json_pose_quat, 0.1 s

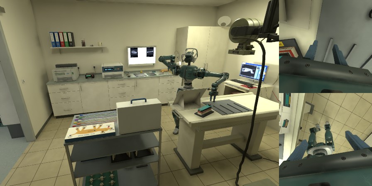R 319 -149 429, 0 0 -100, 0 -100 0, 110. L 317 484 101, 1 1 -100, -81 58 -1, 44. Base. Camera 2361 906 876, -72 -61 -34, -64 77 -1
{"right": {"position": [0.319, -0.149, 0.429], "rotation": [0.000, -1.000, 0.000, 0.000], "gripper": 0.110}, "left": {"position": [0.317, 0.484, 0.101], "rotation": [0.007, -0.456, 0.890, 0.000], "gripper": 0.044}, "base": [0.000, 0.000, 0.000]}

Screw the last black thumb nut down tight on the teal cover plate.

{"left": {"position": [0.257, 0.480, 0.090], "rotation": [0.003, -0.568, 0.823, 0.002]}}
